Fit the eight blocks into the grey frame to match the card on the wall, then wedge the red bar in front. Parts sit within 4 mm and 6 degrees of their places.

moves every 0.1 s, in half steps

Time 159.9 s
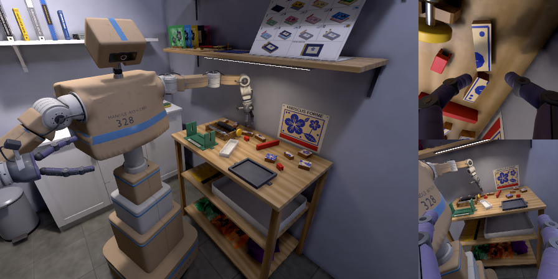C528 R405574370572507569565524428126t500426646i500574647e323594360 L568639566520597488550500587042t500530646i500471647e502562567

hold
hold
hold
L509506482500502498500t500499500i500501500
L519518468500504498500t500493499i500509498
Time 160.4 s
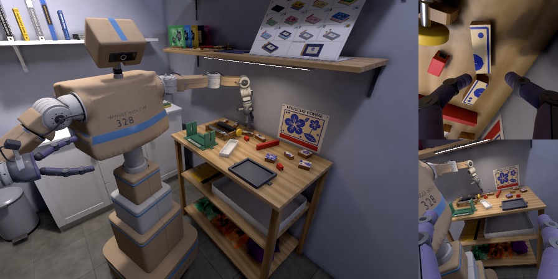C528 R404574370572507569565524428126t500426646i500574647e323594360 L568640566521597488550500587042t500530646i500471647e503563566

L515532473500504500500t500499500i500501500
L506540489t500491498i500512497
L502540498t500502500i500497501
L498532500
L496518501
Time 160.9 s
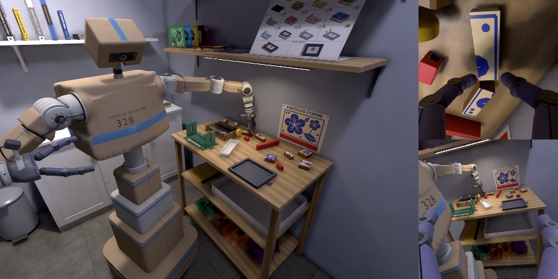C528 R404574370572507569565524428126t500426646i500574647e323594360 L572651561521597487552500585034t500526645i500476646e507568558

hold
Li500499500
hold
Lt500496500i500505500
hold
Lt500496500i500505500
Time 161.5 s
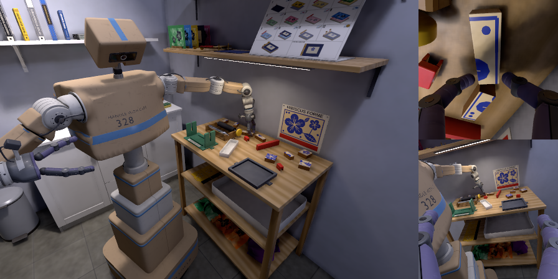C528 R404574370572507569565524428126t500426646i500574647e323594360 L572652561521597487552500585033t500525646i500476647e506569558

Lt500496500i500505500
Lt500496500i500505500
Lt500496500i500505500
Lt500500501i500501499
Lt500488496i500519493
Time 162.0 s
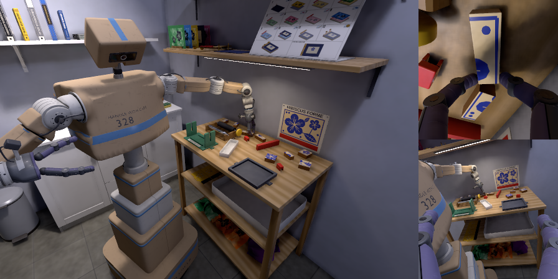C528 R404574370572507569565524428126t500426646i500574647e323594360 L572652561521597487552500585025t500522646i500480647e506569558

Lt500476489i500535481
Lt500467482i500545471
L498492500
L498470500
L498446498i500544471
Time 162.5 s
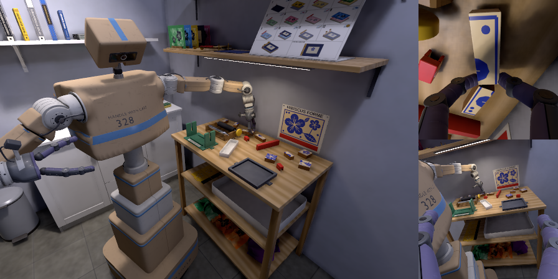C528 R405575370572507569565524428126t500426646i500574647e323594360 L572650561521597487552500585020t500519645i500482646e506567558

L496424499
L494412499
L494420499e498454509
L496434499e498458498
L498460498
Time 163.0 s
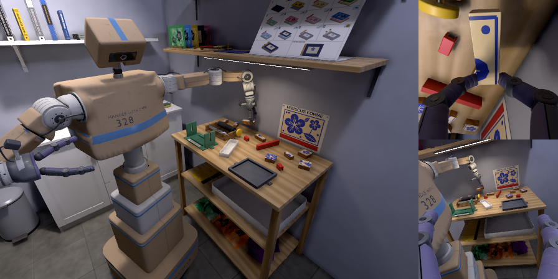C528 R404575370572507569565524428126t500426646i500574647e323594360 L572629561521597487552500585020t500519645i500482646e505556562

hold
L496496501
hold
hold
hold
L497498496
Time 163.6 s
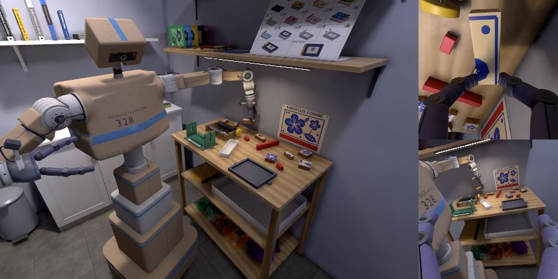C528 R404574370572507569565524428126t500426646i500574647e323594360 L572629561521597487552500585020t500519645i500482646e505555562

L500498490500498500500
L500498480500494500500
L502498467500488500500
L502498455500484500500
L503498438500480500500
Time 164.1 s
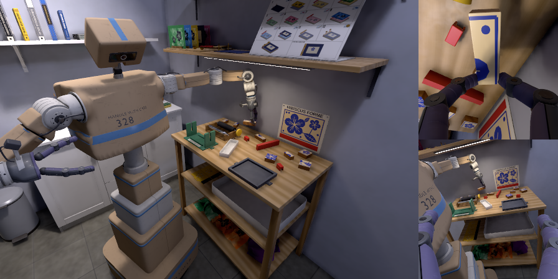C528 R404574370572507569565524428126t500426646i500574647e323594360 L573629555521597489545500589020t500519645i500482646e505556562

L504500422500476500500e507494484
L500502413500470500500e512492475
L496502401498466500500e516494467
L491504394498462500500e520496456
L483506387500460500500e522492443
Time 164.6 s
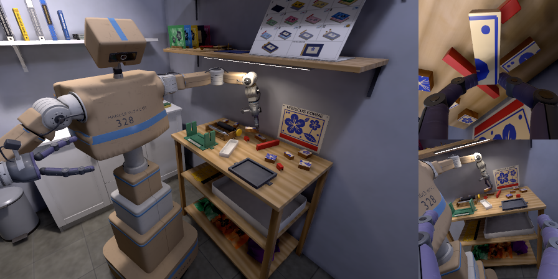C528 R404574370572507569565524428126t500426646i500574647e323594360 L573630531524597496519500598020t500519645i500482646e508555555

L477508386500458500500e522490433
L469508386498454500500e521490425
L462510391498454500500e517492417
L456514394500454500500e514492408
L451514401500454500500e507490407
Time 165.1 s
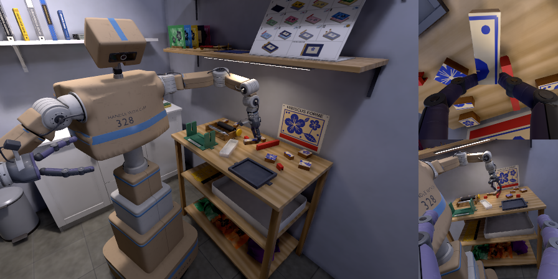C528 R404575370572507569565525428126t500426646i500574647e323594360 L566634504524597504483500599020t500519645i500482646e513552535

L447514410498456500500e502492410
L444514419498458500500e497496415
L447512431498462500500e494502422
L451512444500466500500e492504432
L457512455500472500500e489500441
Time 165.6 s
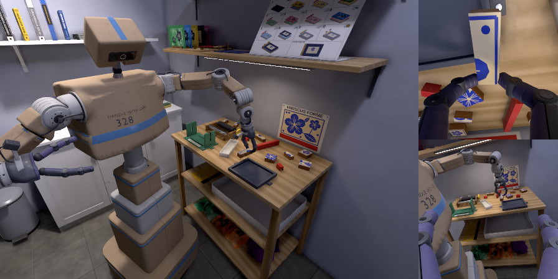C528 R404575370572507569566524429126t500426646i500574647e322594361 L551638481521597513446500584020t500519645i500482646e512551514

L466510468498478500500e490502455
L476504478498484502500e492500469
L484500491
hold
L499500504500500500500
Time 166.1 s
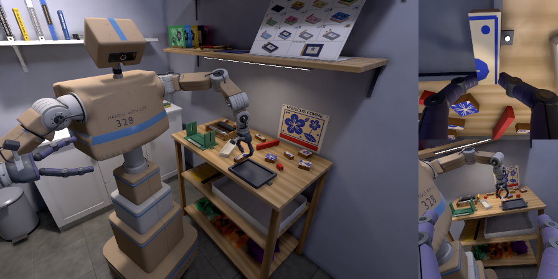C528 R404575370572507569565524428126t500426646i500574647e323594361 L545640475518597516436500577020t500519645i500482646e511551508

hold
hold
L498496502
hold
L499496504
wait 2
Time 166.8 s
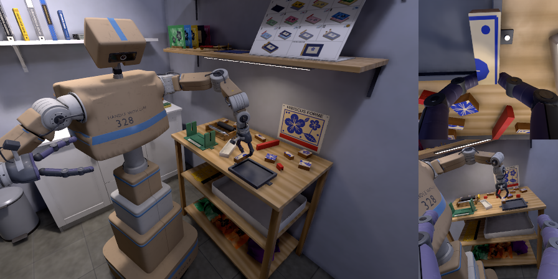C528 R404575370572507569565525429126t500426646i500574647e323594361 L545640475518597516436500577020t500519645i500482646e511551508

L501500504
L502508502
L504518497
L505522495
L505518495
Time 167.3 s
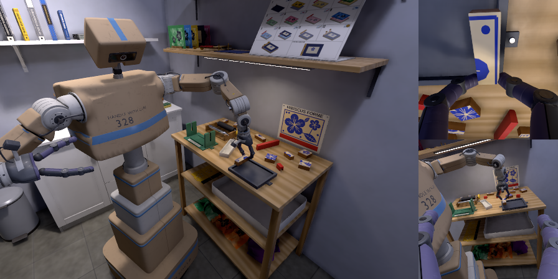C528 R404575370572507569565525428126t500426646i500574647e323594361 L547644474518597516436499577020t500519645i500482646e510554506

L502508500
hold
hold
L498498502
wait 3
L498500502
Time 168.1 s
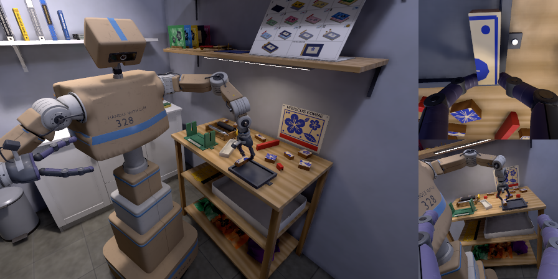C528 R404575370572507569565525429126t500426646i500574647e323594361 L547645474518597516436500577020t500519645i500482646e510555505

hold
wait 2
L501500504
L500502502500502498500
L498506502
L498508502
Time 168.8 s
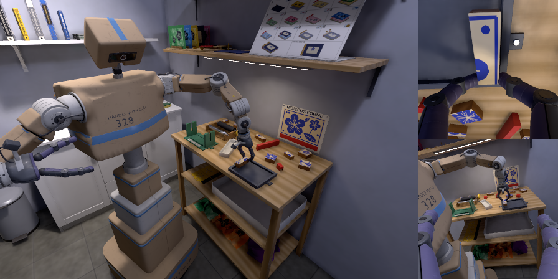C528 R404575370572507569565524429126t500426646i500574647e323594361 L547646474519597516437500578020t500519645i500482646e510555505

L498510502
L498510502
L497508505
L495508507
L495508507
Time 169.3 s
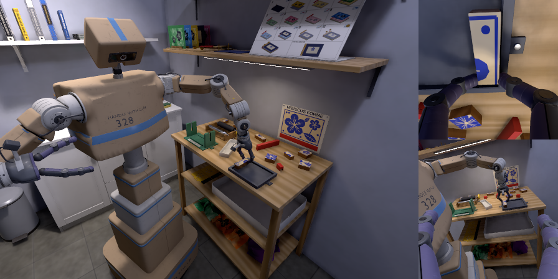C528 R404575370572507569565525429126t500426646i500574647e323594361 L547649474519597516437500578020t500519645i500482646e510557505

L499510504
L498506502
L498498502
hold
hold
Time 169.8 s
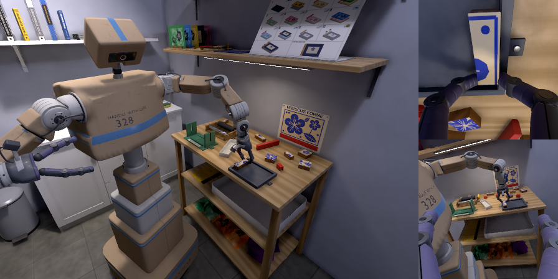C528 R404575370572507569565525429126t500426646i500574647e323594361 L546650474519597516437500578020t500519645i500482646e510558505

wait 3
Lt500473486i500539477
L501496504t500488495i500518493
L501494504t500501500i500499500
L498492502t500503500i500498500
L498478502498504502500t500504500i500496500
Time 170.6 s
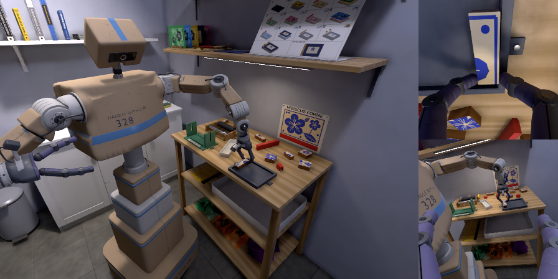C528 R404575370572507569565524429126t500426646i500574647e323594361 L546649474519597515437500578026t500522645i500479646e510557505

L499464504496510503500t500515500i500485500
L499462506497520505500t500525500i500475500
L499472508495528507500t500519501i500480500
L502478512494534509500
L503478516494536511500
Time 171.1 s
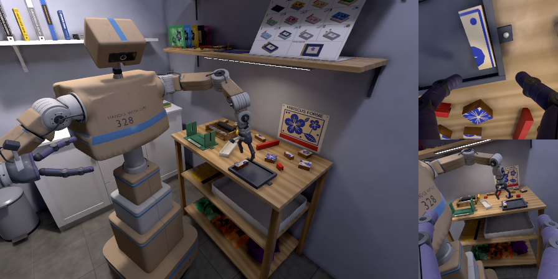C528 R404575370572507569566525429126t500426646i500574647e323594361 L547642475516598507457500590070t500544646i500457646e512552512

L505480517496536511500
L506484519498534509500
L506486521498534509500
L506488523498534511500
L506492523498534511500
